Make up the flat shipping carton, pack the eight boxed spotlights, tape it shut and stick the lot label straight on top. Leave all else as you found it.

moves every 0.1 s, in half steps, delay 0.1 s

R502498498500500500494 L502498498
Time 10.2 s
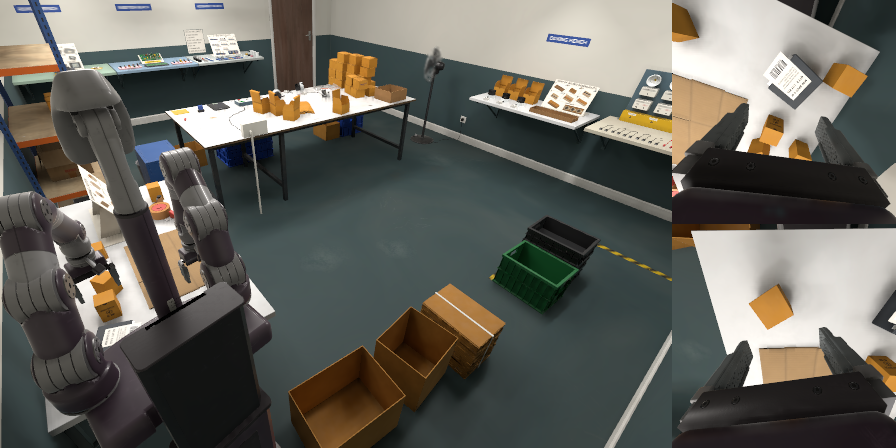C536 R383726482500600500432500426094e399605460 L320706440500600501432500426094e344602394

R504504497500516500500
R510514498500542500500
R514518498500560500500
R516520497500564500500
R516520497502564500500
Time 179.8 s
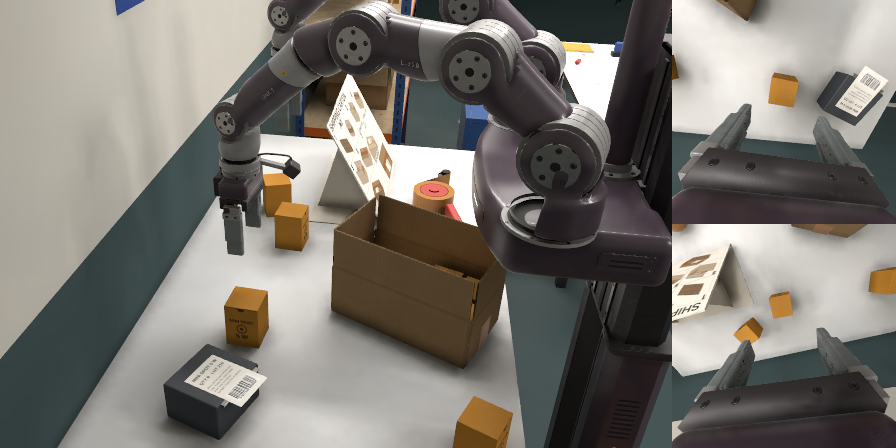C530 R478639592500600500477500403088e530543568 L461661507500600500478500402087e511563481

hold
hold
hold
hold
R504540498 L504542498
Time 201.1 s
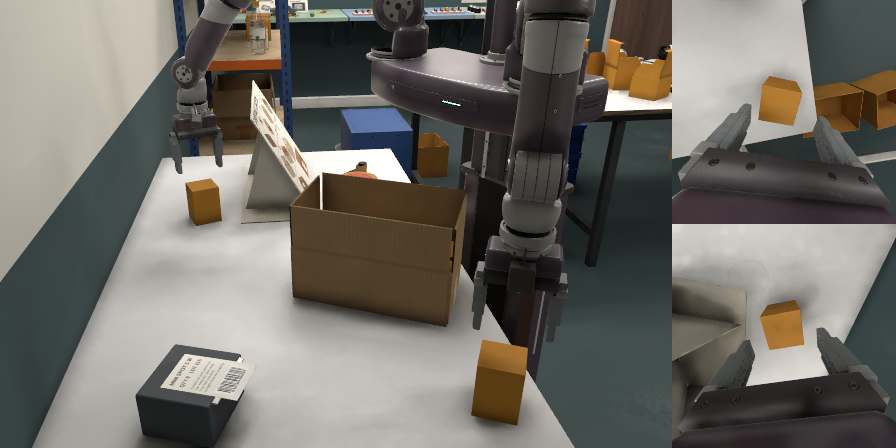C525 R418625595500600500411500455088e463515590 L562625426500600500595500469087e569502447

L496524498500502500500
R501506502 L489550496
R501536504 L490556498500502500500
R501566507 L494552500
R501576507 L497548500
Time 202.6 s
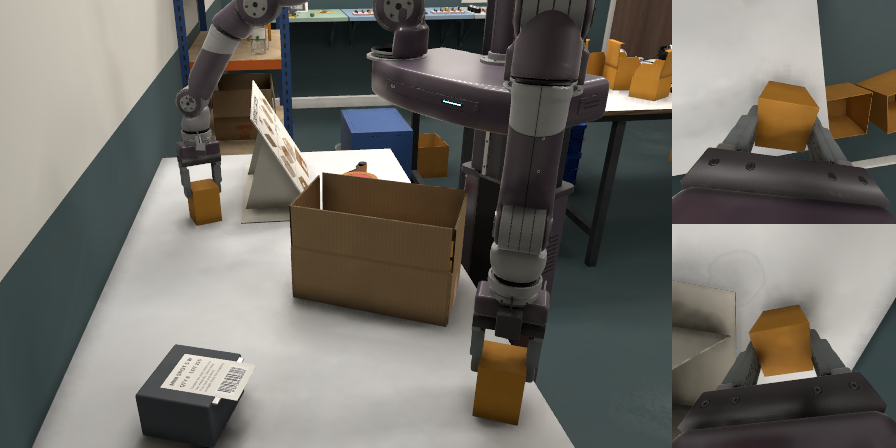C525 R418642596500600500411500454065e461530591 L560642425500600500594500467064e566518442

R503492497500498500500 L500494503500502500500
R509458479500482500500 L481462514501516502500
R516420460500468500500 L458428528501534502500
R524410439500460500500 L442424542500542500500
R531422423499458498500 L429438553500542500500
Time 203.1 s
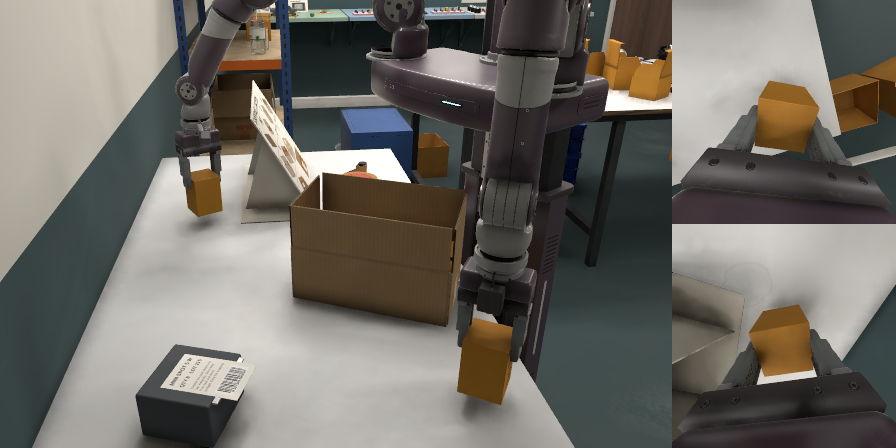C525 R420631590499600500419500441065e462521588 L553633429500600500588500452064e563510446

R535434412499458498500 L419448556501542502500
R538444406499460498500 L416456559501540502500
R541448404500460497500 L412462560501542502500
R544450407500460497500 L415466560501542502500
R548450409499458498500 L415468560501540502500
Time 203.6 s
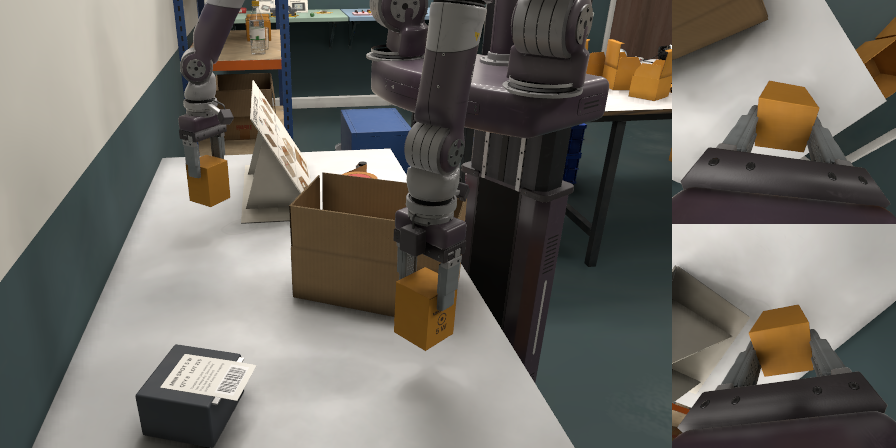C525 R430616565500600501447500415065e469504573 L531621445500600499562499422064e548498461

R552448410499458498500 L414470563501540502500
R553442415499460498500 L412468563501542502500
R551442424499462498500 L412470563501542502500
R533462453500476500500 L410470561501542502500
R514484483 L410470561501542502500
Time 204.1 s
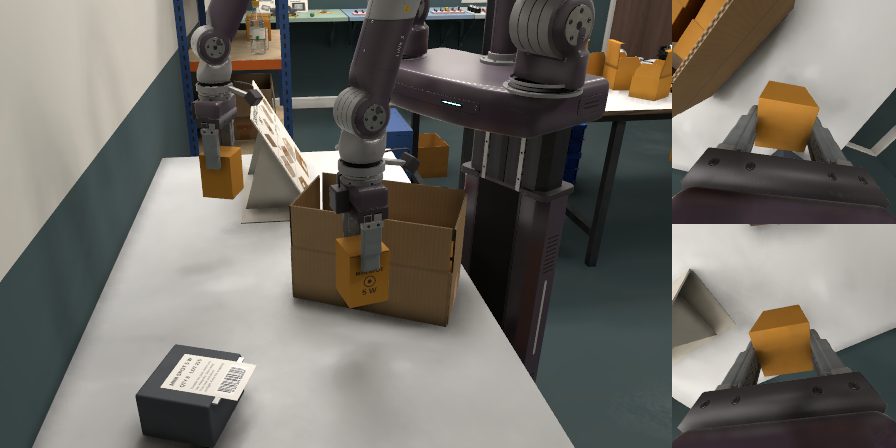C525 R442602544499600500481500402065e481491561 L507613462500600499528499404064e536494476

R504496499499498498500 L409468563501542502500
R501496502 L410466564501542502500
R501496502 L413464562501540502500
L419464556501538502500
L451476535501524502500
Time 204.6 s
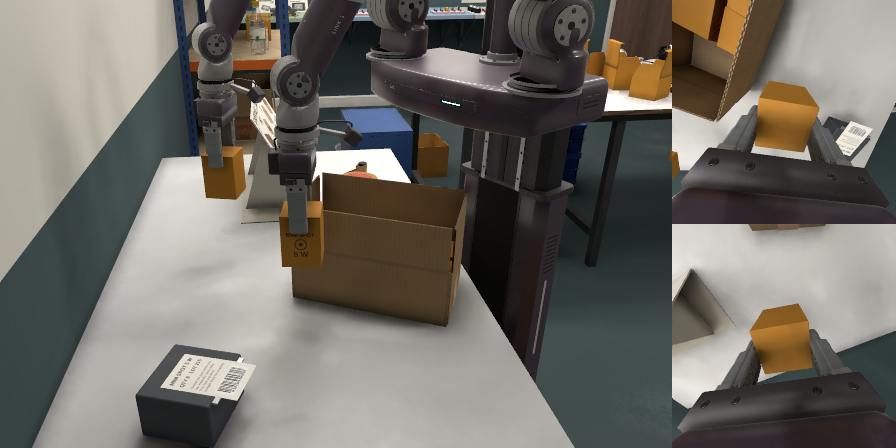C525 R443602543500600500483500402065e482490560 L481604480501600500487500401064e526495491

L485490513
hold
hold
hold
hold
L500496500
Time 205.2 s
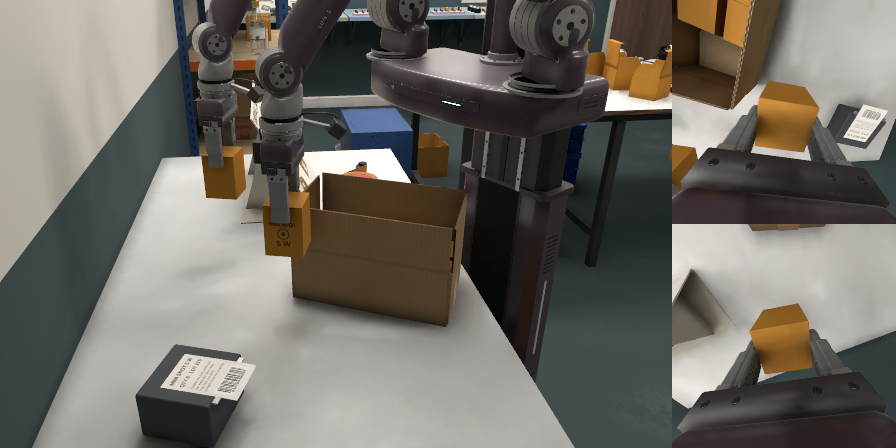C525 R443602543500600500483500402065e482490560 L479603481500600500483500401064e525495492

R502498499
hold
hold
hold
R503492500 L504492499
R503478500e501486502 L504480499e500484500
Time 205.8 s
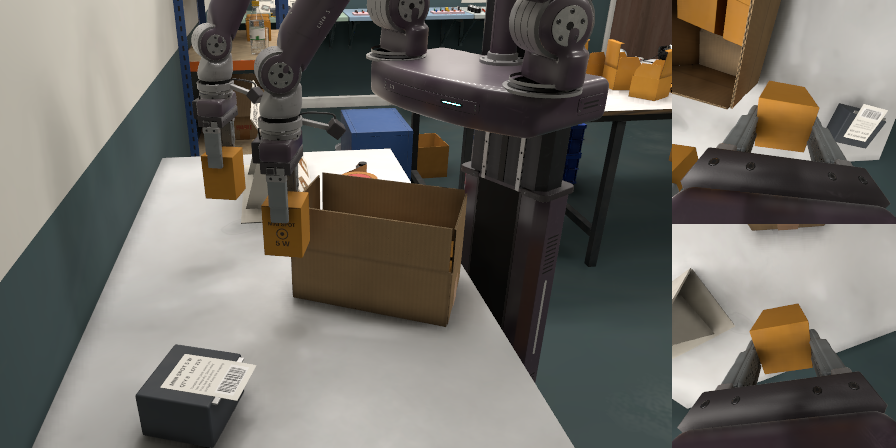C525 R443602543500600500483500402065e482490560 L478603481500600500483500401064e525495492

R503460500e504470502 L503462500e500468500
R503452500e503462500 L503452500e503462500
R503458500e500466500 L503458500e503466500
R503466500e499470498 L502466499e499472498
R503468500e499472498 L502468499e497472500
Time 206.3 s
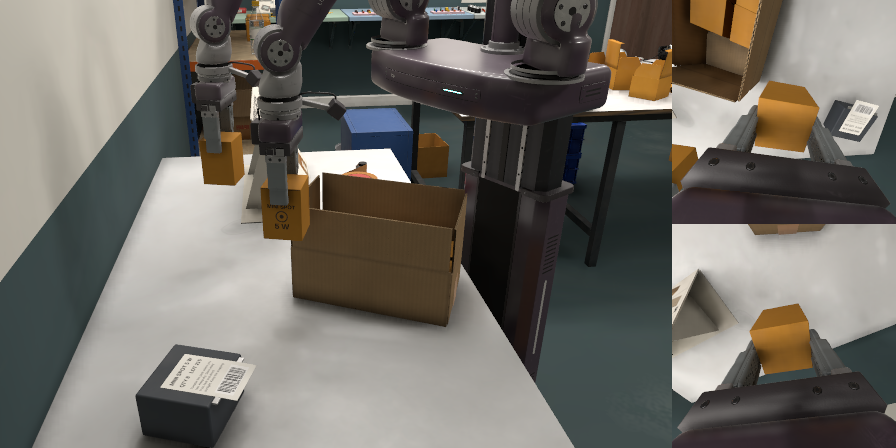C525 R443593543500600500483500402065e483482560 L478594481500600500483500401064e526487492

R503468500e499470498 L503468500e499470498
R503474500e496476498 L504476502e494474500
Re495488497 Le493486498
hold
hold
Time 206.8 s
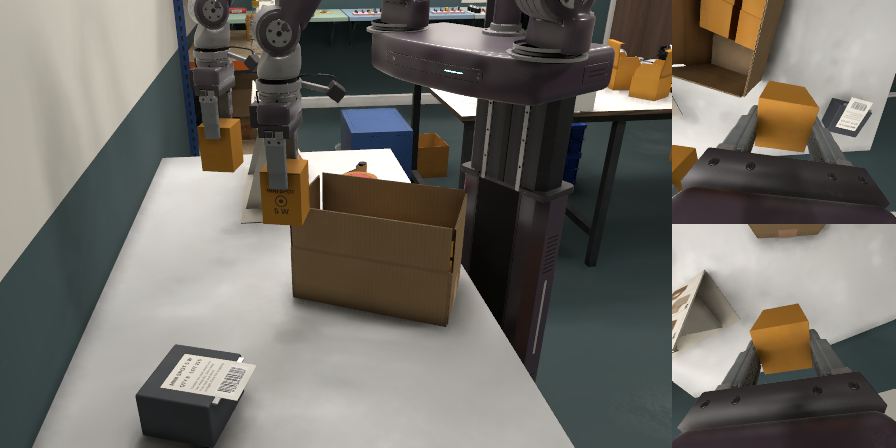C525 R442587543500600500483500402065e482475560 L478589481500600500483500401064e525481492

hold
hold
B497500498
B487500489
B472501476
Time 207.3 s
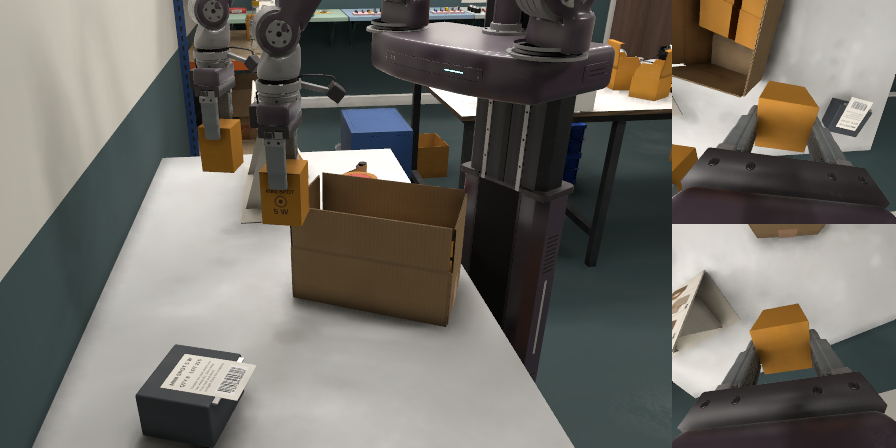C525 R443587543500600500482500402065e483475560 L478589481500600500483500401064e525481492

B458502465
B450502458
L512490505 B450502458
B456502463
B470501474
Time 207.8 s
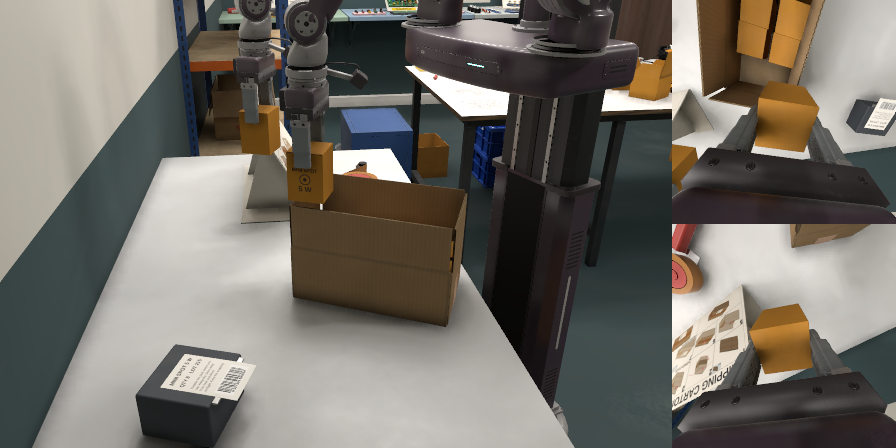C525 R462587572500600500470499405065e503475583 L490588507500600500471500404064e537480510

B486500488
hold
hold
hold
hold
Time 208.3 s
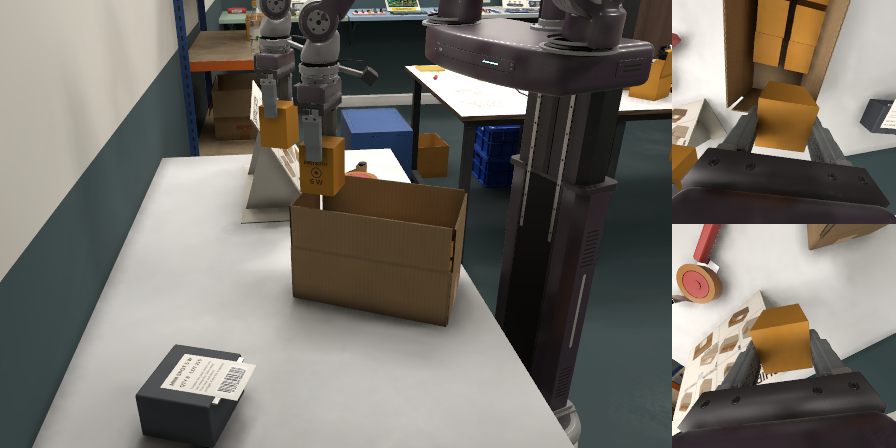C525 R468588580500600500466500406065e511476591 L493589513500600500466500406064e541481516

hold
hold
hold
hold
hold
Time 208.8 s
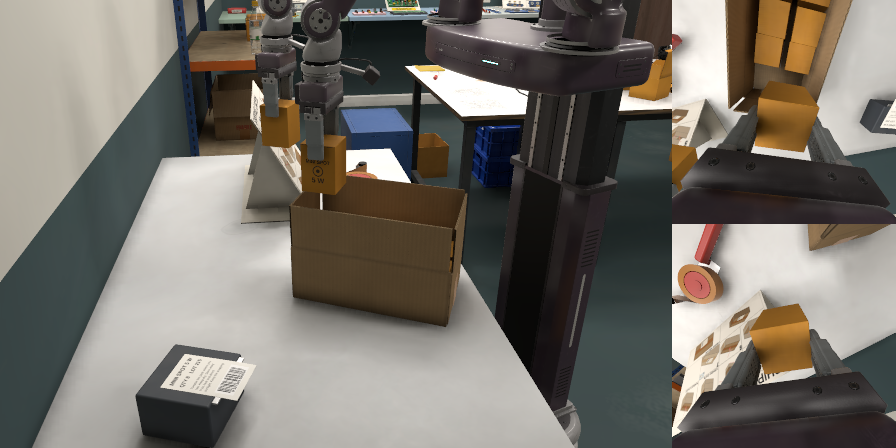C525 R469587581500600500465500406065e511476591 L493588514500600500466500406064e541481516

L499540496
L498584491
L499602493
L500604497500502503500
L502602499
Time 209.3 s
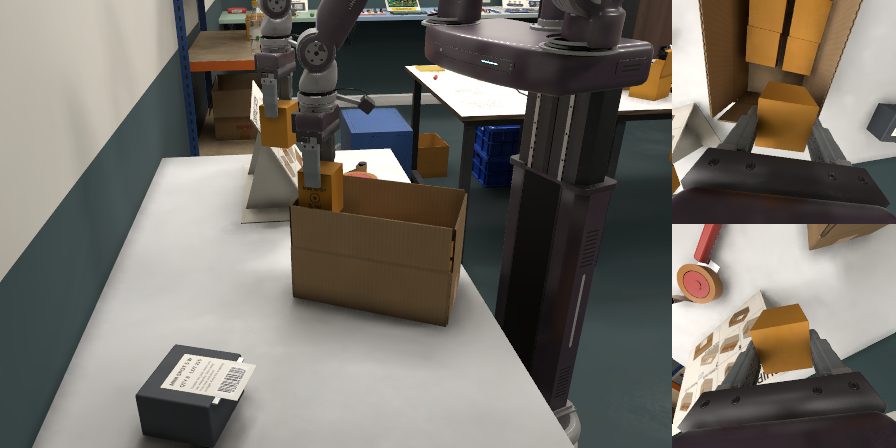C525 R469587581500600500466500406065e511475591 L492604513501600500466501406064e536493515

L507598499
L513586497
L517572496
L516568497
L510566497
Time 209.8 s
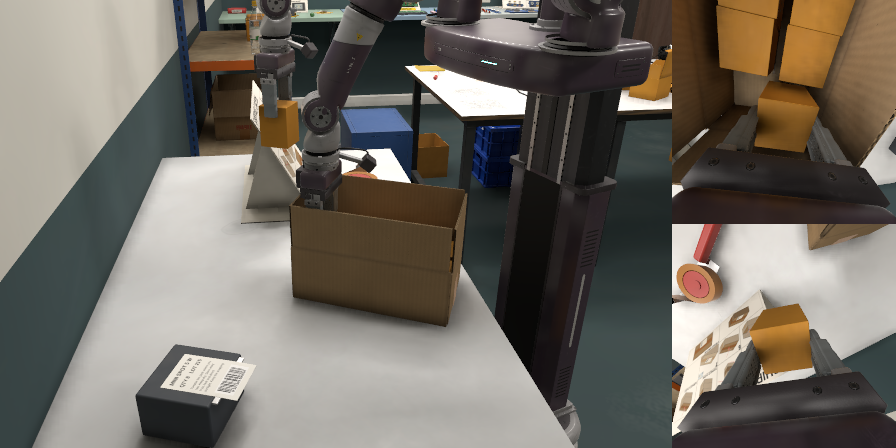C525 R469587581500600500466500406065e511475591 L493629512500600500465500406064e532513514

L504546499
L503526500500500500510
L503508500500500500507
hold
hold
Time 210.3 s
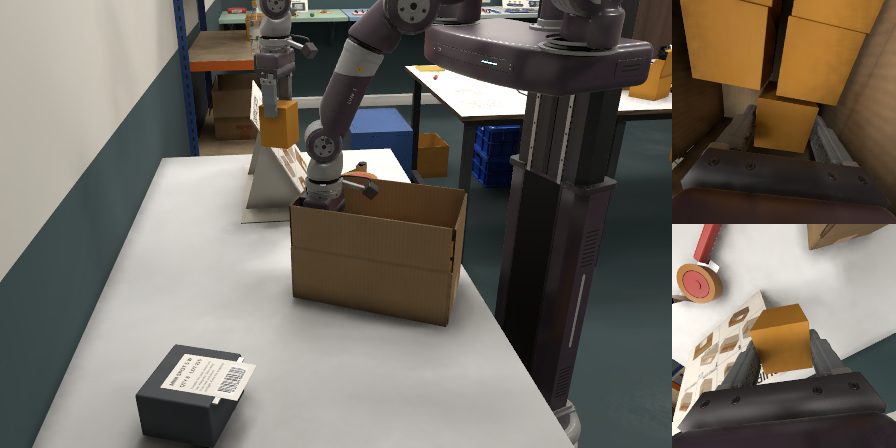C525 R469587581500600500466500406065e511475591 L494640512500600500466500406071e532524514

hold
hold
L502492499
L503454500
L503414500
L503394500
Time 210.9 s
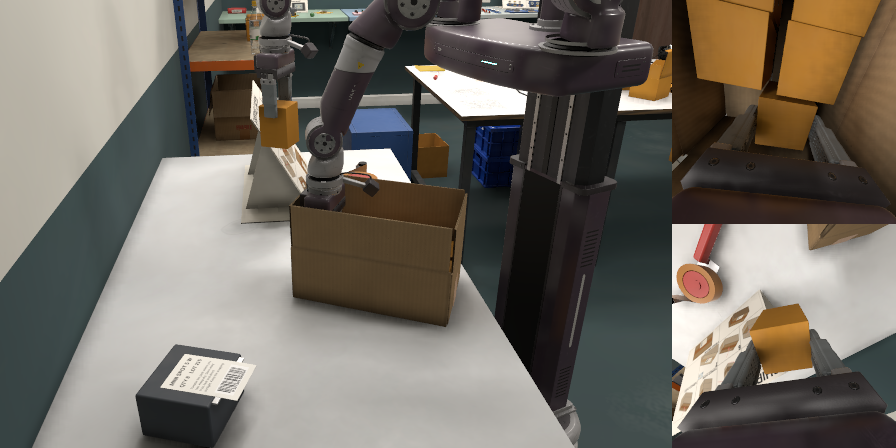C525 R469587581500600500466500406065e511475591 L494637512500600500466500406071e532520514

L503392500500500500516
L505392496
R506496492 L510398487
R524494458503500500500 L526416459
R547490420504500499500 L543434431
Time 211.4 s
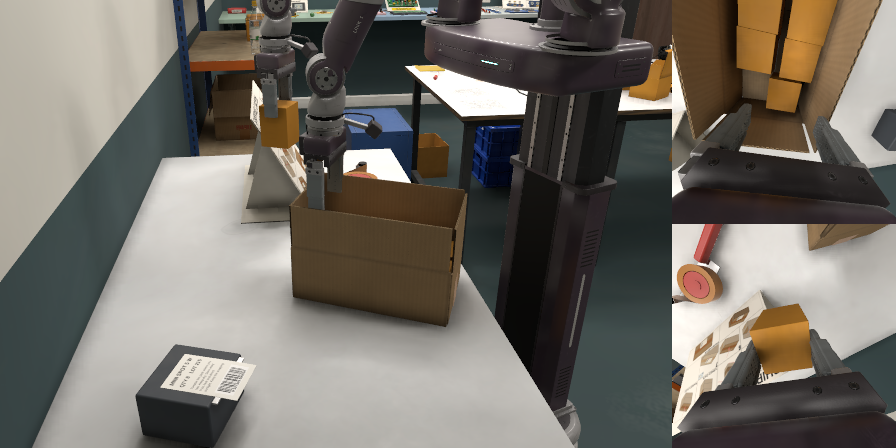C525 R470587579500600500465500406065e512475588 L496606510499600500465499406087e538490512

R558488402506500498500 L556452412
R561486400506500498500 L560462404
R558488402505500496500 L561468405
R558492405503500497500 L559470407
R558498405503500497500 L559470407
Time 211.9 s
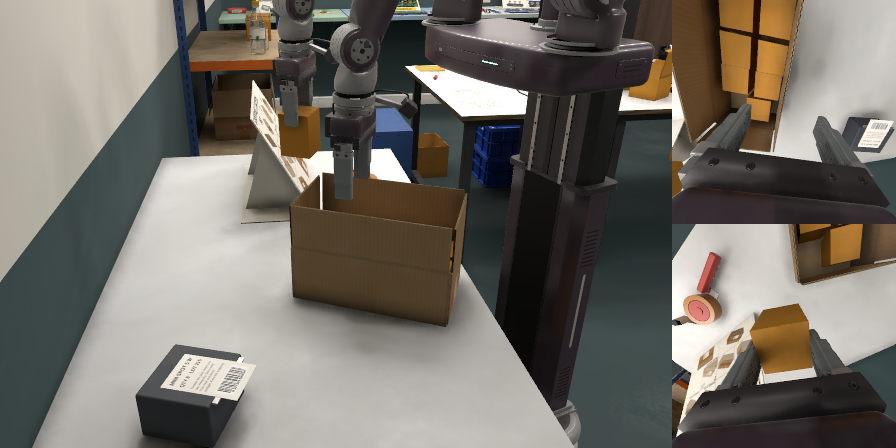C525 R483585556502600506465506406065e519474575 L508595488499600501465500406087e546480500

R558504405506500498500 L561472405
R558512405506500498500 L561470402
R555516413503500497500 L555470411
R535510446 L535480446
R513502481 L514490483499500498500
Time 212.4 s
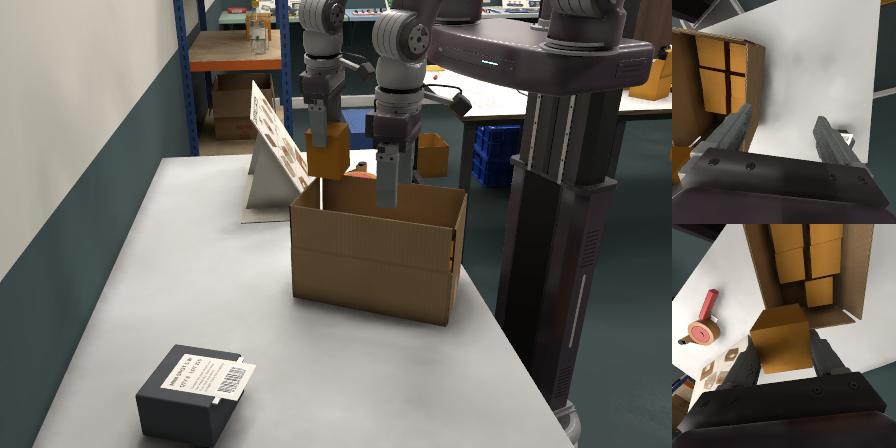C525 R497587531504599512465512407065e526479558 L524588463499600501466500406087e557474486

hold
hold
R501496504
hold
R503516500
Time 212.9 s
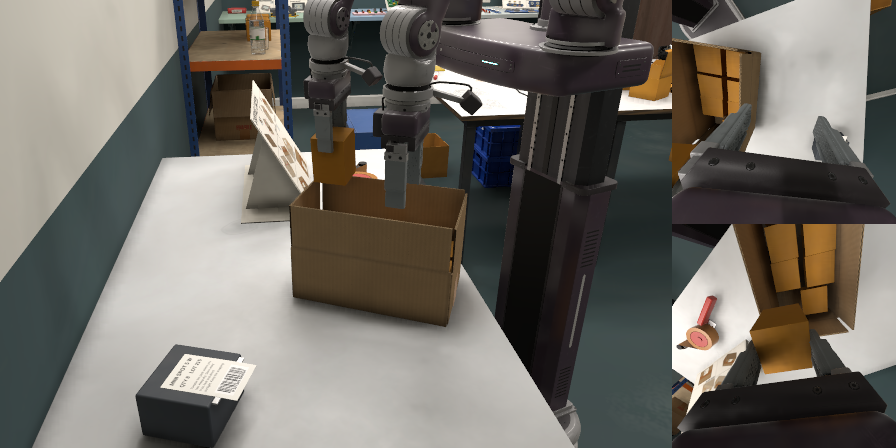C525 R499588528504599511466512407065e527480557 L525587460500600500465500406087e559473485

R503552500
R503576503
R501582502
R504582505
R506582510
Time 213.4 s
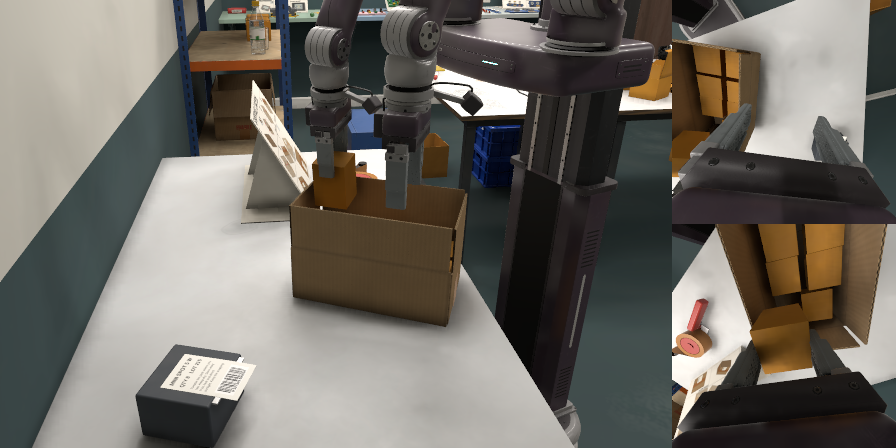C525 R499603528504599512465512407065e524491553 L525587460500600500466500406087e559473485

R506580510
R502582506
R502574490493498504500
R505558469480498507500
R505536466478500508500
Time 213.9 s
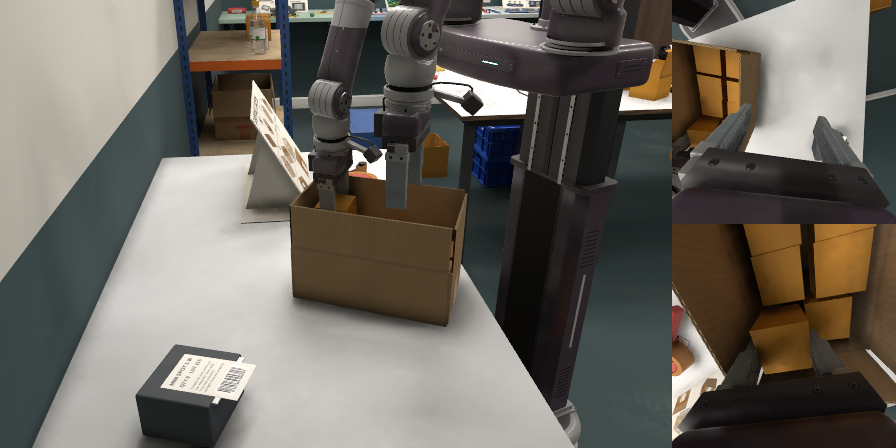C525 R500625528503599510466510407065e521509549 L525587460500600500466500406087e559473485

R504516483
R505506503
R508502519
R508510522
R505528515
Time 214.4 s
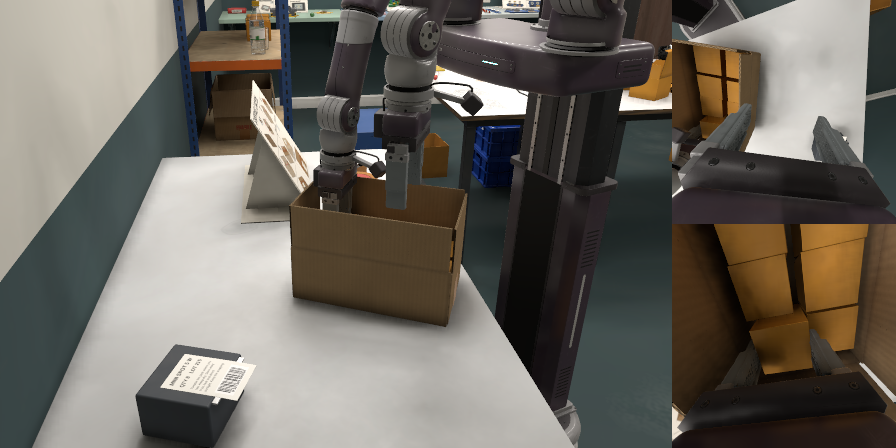C525 R501631525499600500466500406065e522513549 L525587460500600500466500406087e559473485

R502534506
R501526502
R501514502498500501510
R503504503498500501507
L503498503
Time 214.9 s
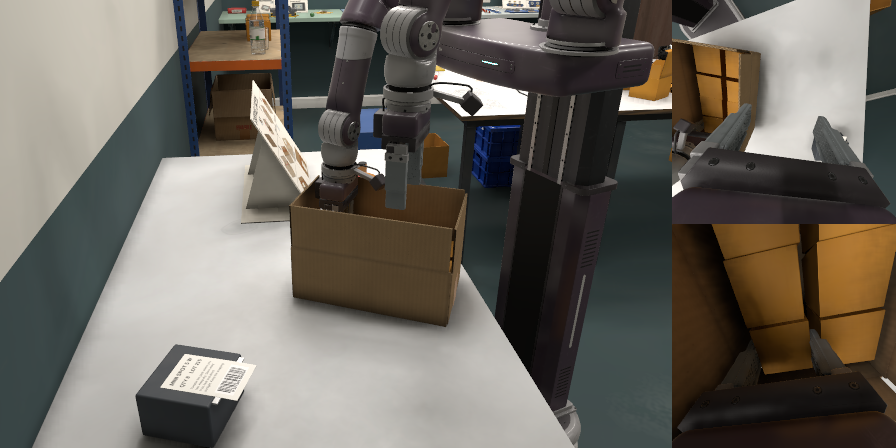C525 R501639526500600500466500406066e522519550 L525587460500600500466500406087e559473485

hold
hold
hold
R500476503
R498438501
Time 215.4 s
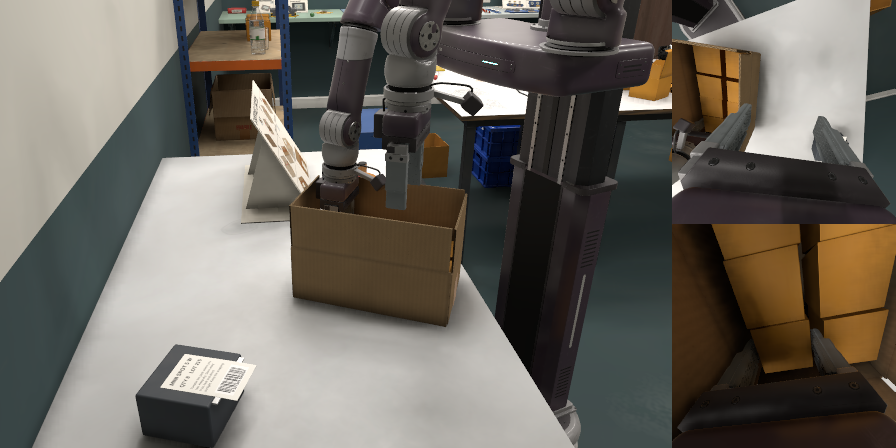C525 R501637526499600500466500406072e522517550 L525587460500600500466500406087e559473484

R500410500
R501404502
R501404502 L518506511496500501500
R501402502 L545518530490500503500
R484412493498500501516 L563526543487500506500
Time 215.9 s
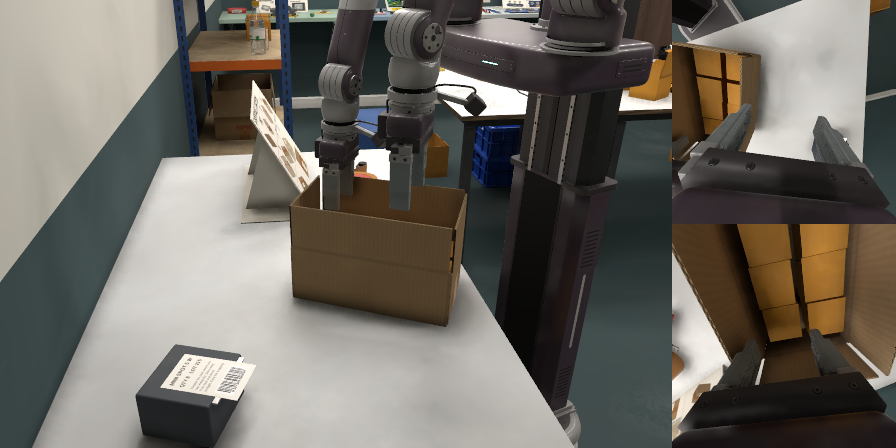C525 R501615526499600500466499406072e524499552 L528589461499600498466498406087e559473485

R456428480494500511500 L572530547485500505500
R430452465489502518500 L570530545485500505500
R414476455489502520500 L568530545487500506500
R418488457489502520500 L559526541488500505500
R440492470489502515500 L549520532491500502500
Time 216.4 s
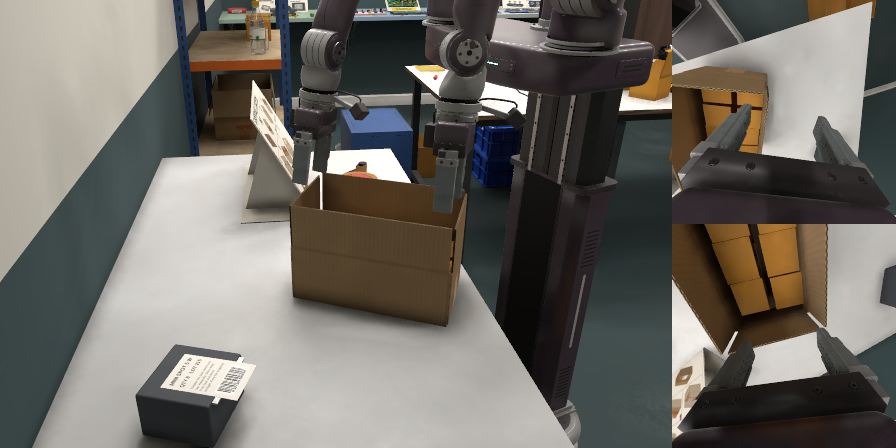C525 R485602518486599492466488407088e523490555 L546597473493599485466484407087e569475494

R454492477492500512500 L541516526494500500500
R460494479494500511500 L535514522494500500500e524514522
R462496480494500511500 L530512519494500500500e509504511
R474498488 L520508514e501500504
L508502506498498501500
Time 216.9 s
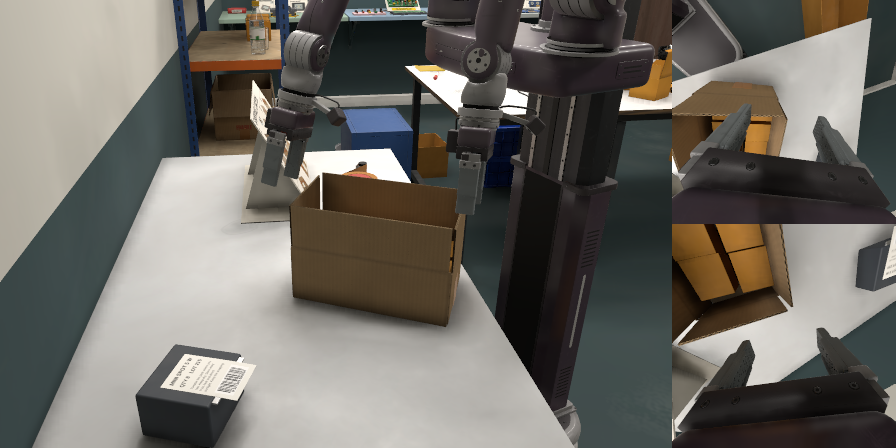C525 R473600511476596486467478408088e520495554 L555601479492597479466478409087e580480504

R501496502498500501500
L503498503500500500500
R501498502
hold
hold
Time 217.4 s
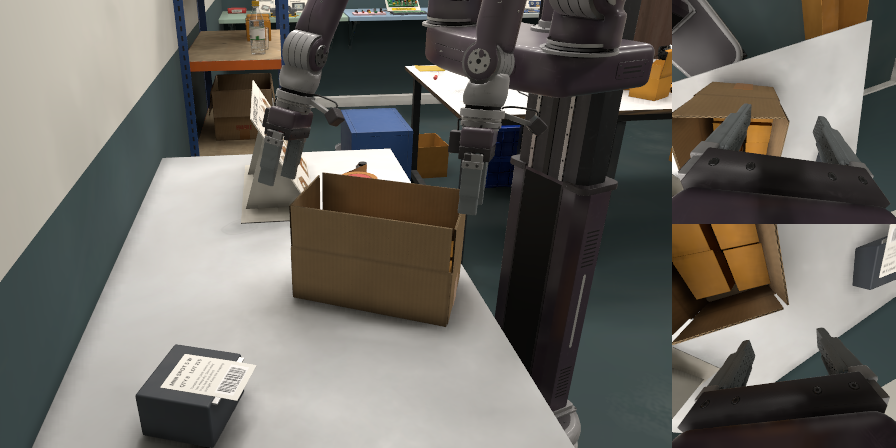C525 R473600511476596485467478408088e520495554 L555602479492597479467478408087e580480504

hold
R501498504
L501498504
hold
hold
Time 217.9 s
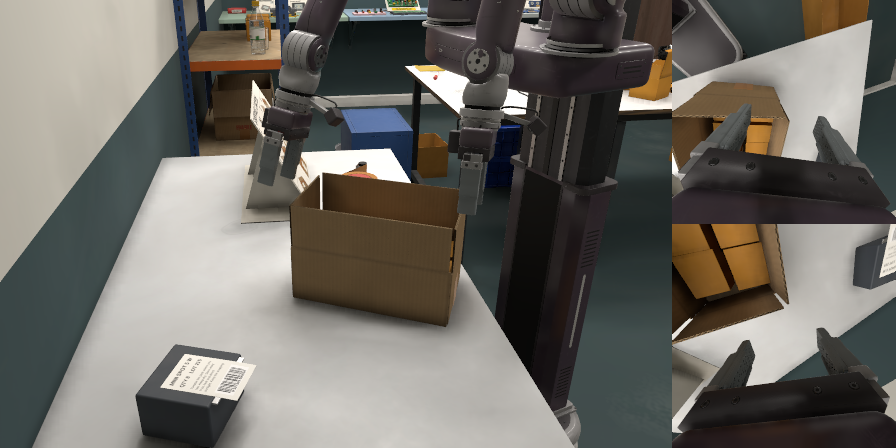C525 R472600511476596485467478408088e520495554 L555602479492597479467478408087e580480504

hold
R504526502500502500506e500502500 L503524500500502500506e477518486
R506554500e495514491 L504550499e461538473
R509562495499502498500e492522488 L497556503e456546477
R528544489499500496500 L475540511e452534491
R547528484498498494500 L457528521e445526500
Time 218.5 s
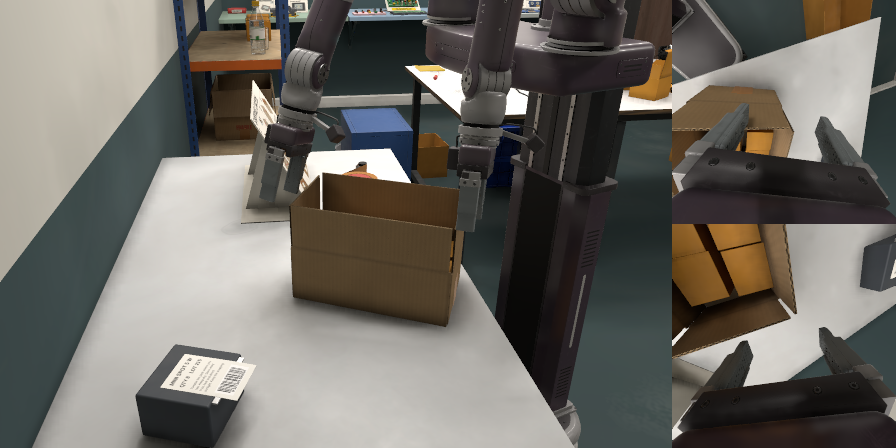C525 R473609511476596485466478409094e517501551 L555610479492598479466478409093e573486500

R555526484495498491500 L451524523e444526506
R554534486495498488500e504512489 L452530520e451532508
R543546489497498487500e498512486 L458540515e462544509
R533554490494498487500e493518485 L466550513e472550508
R520556493494498487500 L481550508
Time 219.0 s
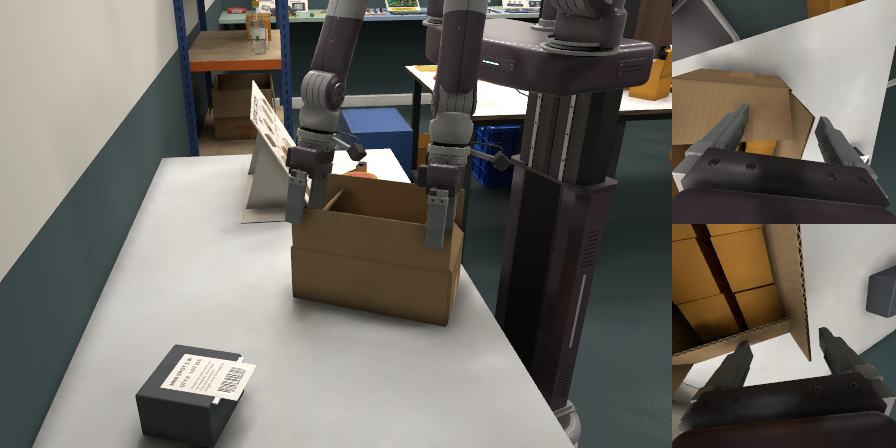C525 R485619506485597482466478409093e519505546 L543619484493598479466478409093e559495501

R510550497495498491500 L493546504498500501500
R504532499492498497500 L500528503494502502500
R501514502487500503500 L504510502488502505500
R501498504478500508500e505506512 L505496503478502508500e509510532
R501494504472500511500 L507492505471500509500
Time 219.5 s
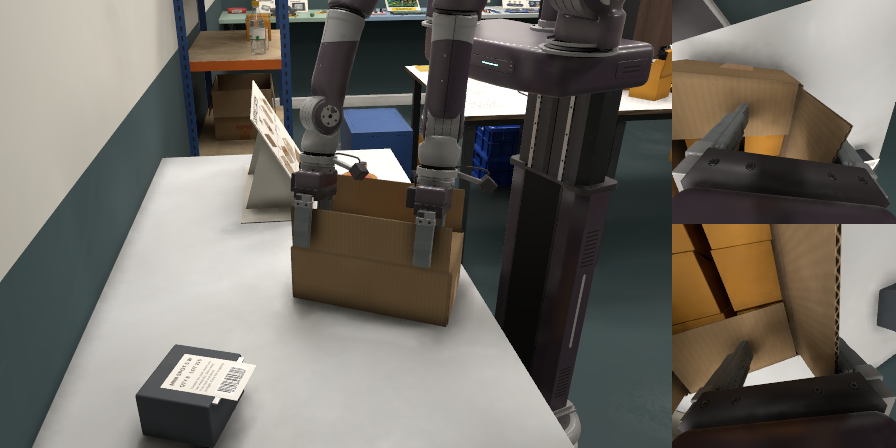C525 R488628505491597476465474410093e517513546 L540628485491597476466474409093e558505503

R501494510469500513500 L507490505469500510500e495512546
R502492511471500512483e538532562 L508490506474500509484e490512543
R503500516482500507500 L511498509484502506500e489512530
R502508514493500504478 L509508511493502501483e490514519
R506514519 L510512515e490512516
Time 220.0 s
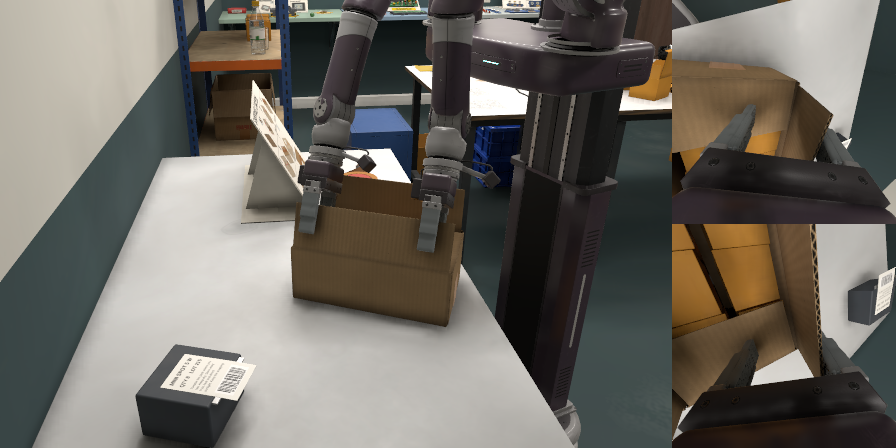C525 R489626507483588455469452418077e524516558 L541626487482588455470452418076e556507514

R507516520499500498483 L509510516499500498484e490510513
R509518526 L513510521e492510515
R509516526 L510508518e494510511
L509508513
hold
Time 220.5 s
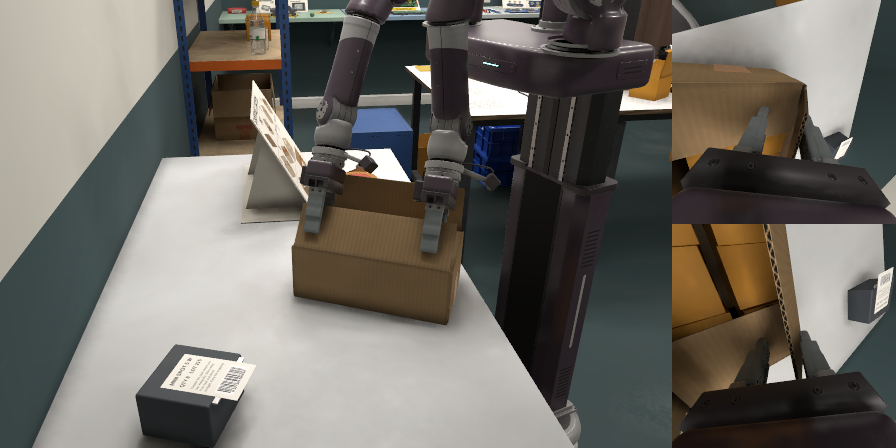C525 R490627510482586453470450419044e526519563 L542628491482587453470450419043e554509519

hold
R506514513 L511470528512500495500
L512432548522498492527
L496416532529500494500
L477422504534502497533
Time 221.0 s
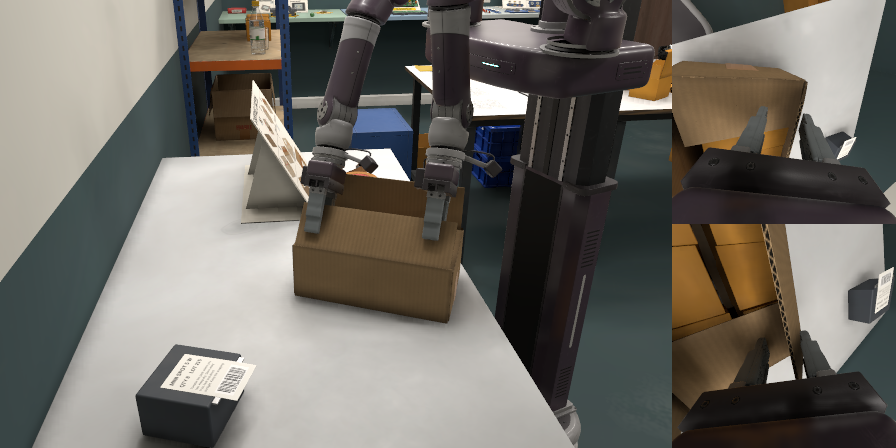C525 R490627510482586453470449419045e526519563 L543621496484590460469457415061e556500520

L458430478540502500500
L445442463540504500500
L434468454534502500500
L424494449527500501500
L420506447523500502500e453520430
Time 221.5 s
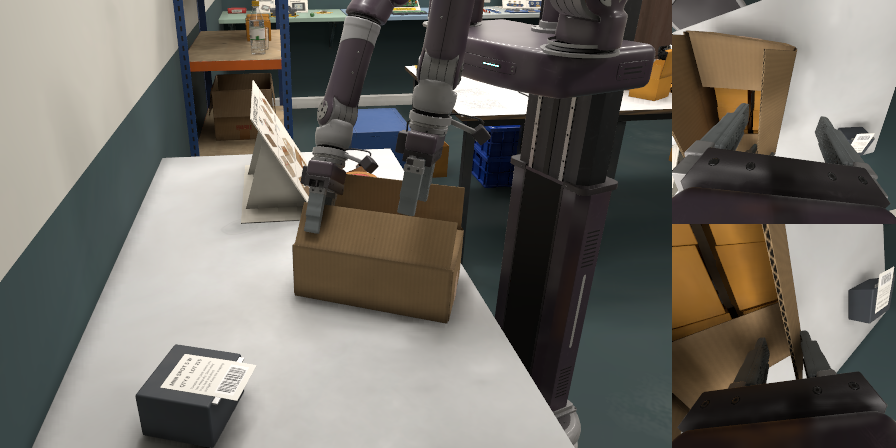C525 R490627510482586453470450419045e526519563 L531605490484598492466487407094e558482501

L428514453518500503500
L463540484510500502500
L494564521
L511564541
R507506515 L515552542498500501500
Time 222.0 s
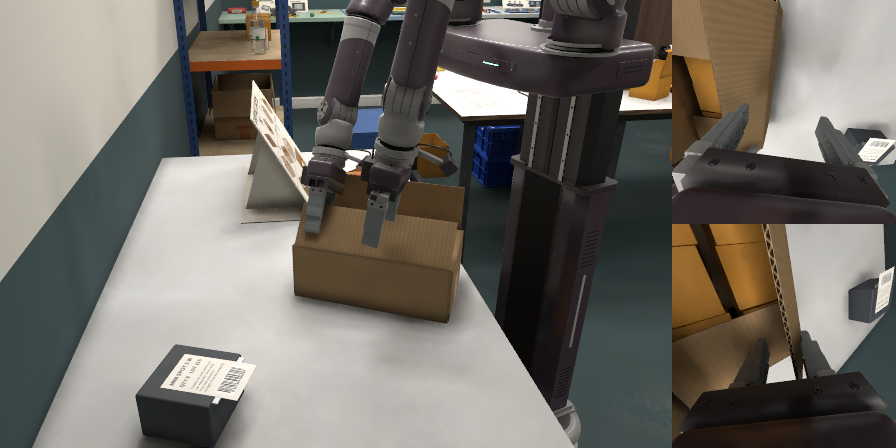C525 R490627510482586453470450419045e526518563 L518615483484599506466500406094e549493491

R512472529512500495500 L511528528
R517434544520500493500
R515422539522498492500 L504502505
R516436534523498490500 L504502505
R516444531525500492500
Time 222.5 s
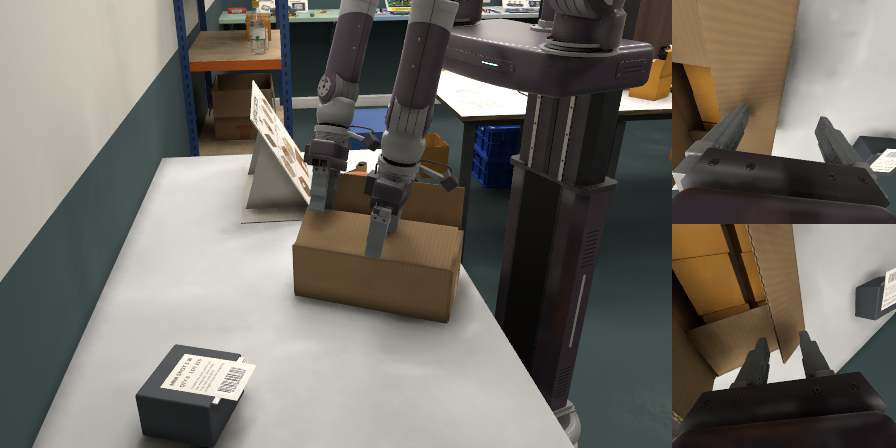C525 R493617517486592463468460414043e524503561 L519622488484598506466500406093e550500494

R518454530522500492540 L504504505
R519468526518500493540 L505508506
R521476527515500495540 L505512506
R519478526512500495515 L504512505
R521480524512500495500 L504512505
